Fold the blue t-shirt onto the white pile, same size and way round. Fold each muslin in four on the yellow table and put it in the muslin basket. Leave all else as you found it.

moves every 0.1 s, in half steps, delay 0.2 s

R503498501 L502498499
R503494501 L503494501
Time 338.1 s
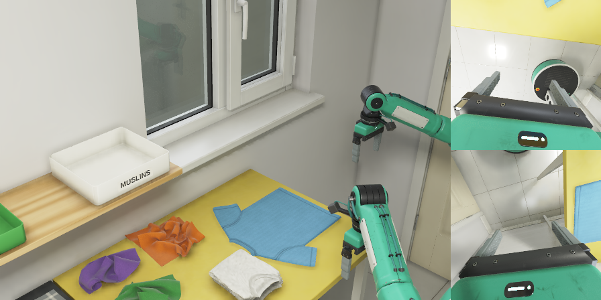C529 R622746676500600500426500433110e707728676 L588750538500600500574500567110e599725450

R503486501e498488497 L504486499e500482500
R504474499e499474498 L503474498e500474500
R503464498e499464498 L503462498e500460500
R502454499e496456498 L504454499e500448500
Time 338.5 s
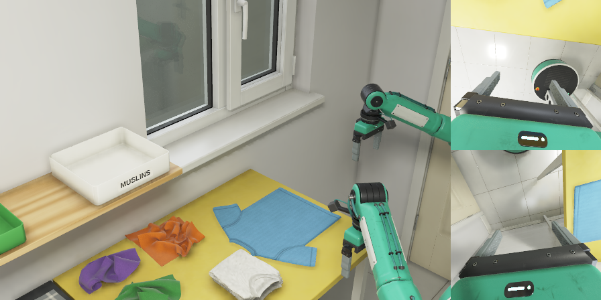C529 R622743677501600500426500433110e707726675 L588748538500600500574500567110e599723450

R503444501e495450496 L503444501e499438498
R504446499e496452498 L502446499e500442500
R504454499e496456498 L502454499e500450500
R503456501e496456498 L503456498e500450500
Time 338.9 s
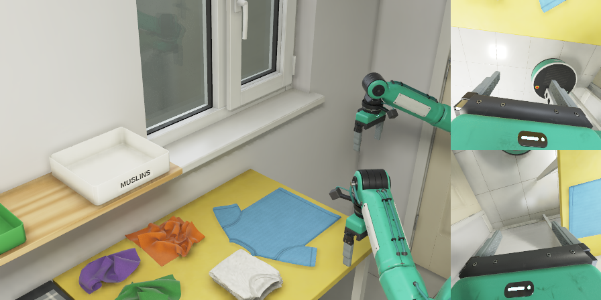C529 R622733676501600500426500433110e707717676 L588738538500600500574500567110e599714450

R503462501e496462498 L503460498e500454500
R503468501e498468497 L504468499e500462500
R502462499e498462497 L503462501e500458500
R503456498e498456497 L502456499e500452500
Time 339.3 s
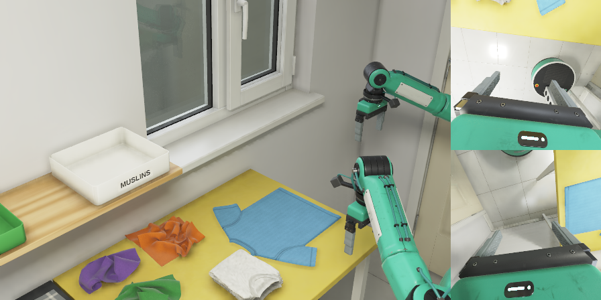C529 R622724676501600500426500433110e707708676 L588729538500600500574500567110e599704450

R504454499e499456498 L503454498e500450500
R504454499e496456498 L504454499e500448500
R503456501e499456498 L504456499e500450500
R503458501e496458498 L502456499e500452500
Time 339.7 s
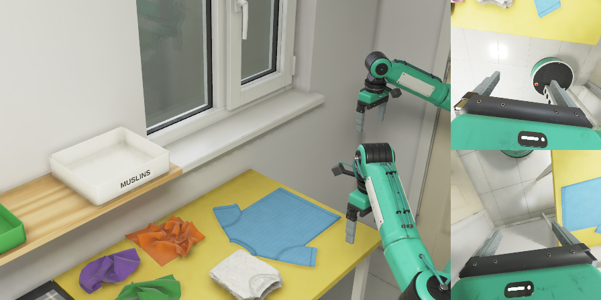C529 R622715676501600500426500433110e707699676 L588720538500600500574500567110e599696450

R503460501e498464497 L502460499e500456500
R503464498e498464497 L504464499e500458500
R504470499e500466500 L504470499e503464501
R503480501e502476499 L503480498
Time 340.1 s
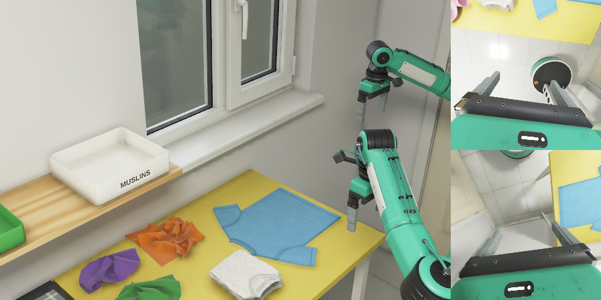C529 R622706676500600500426500433110e707690675 L588711538500600500574500567110e599686450

R503492501
hold
hold
hold
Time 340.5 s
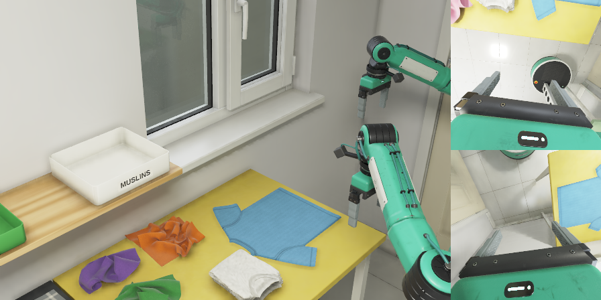C529 R622703676501600500426500433110e707685676 L588708538500600500574500567110e599683450

L504496499
B502503500
B505509500
B510518500
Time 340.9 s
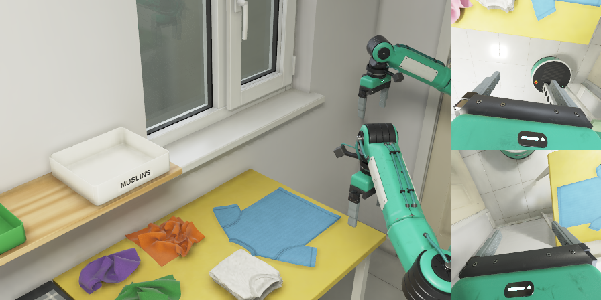C529 R622703676501600500426500433110e707685676 L588708538500600500574500567110e599683450

B516527500
B520534500
B524541499
B527547499
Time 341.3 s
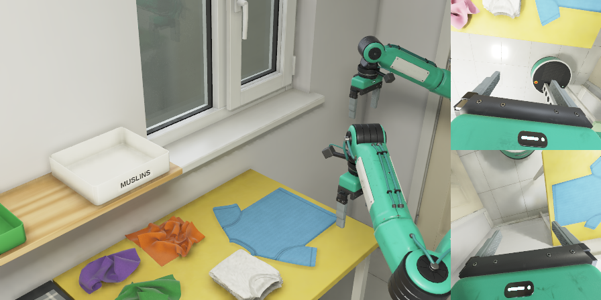C529 R612703674500600500426500433110e699685674 L578708536500600500574500567110e591682449

B530552500
B532555500
B533557500
B534558500
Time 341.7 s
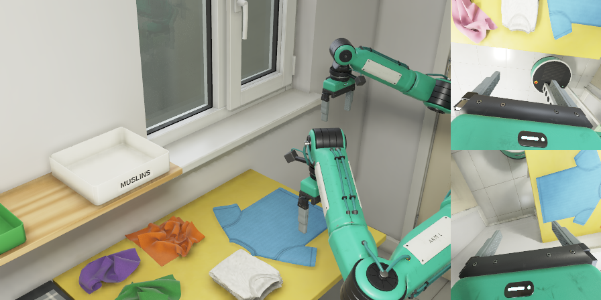C529 R587703669500600500426500433110e676685669 L554708531500600500574500567110e568683444

B534558499
B533557499
B531554500
B529549500
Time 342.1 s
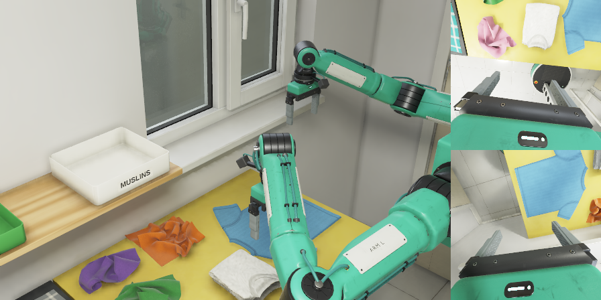C529 R559703663501600500426500433110e648685663 L525708525500600500574500567110e539683438

B526544500
B522538500
B518530500
B513522500
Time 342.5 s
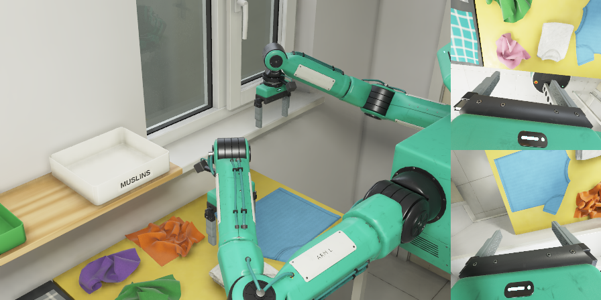C529 R535703659501600500426500433110e623685658 L501708520500600500574499567110e514682433

B508514500
hold
hold
hold
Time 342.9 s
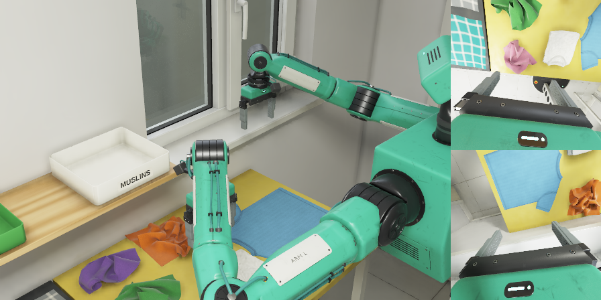C529 R525703657501600500426501433110e612685656 L491708518500600500574499567110e502682431

hold
hold
hold
hold
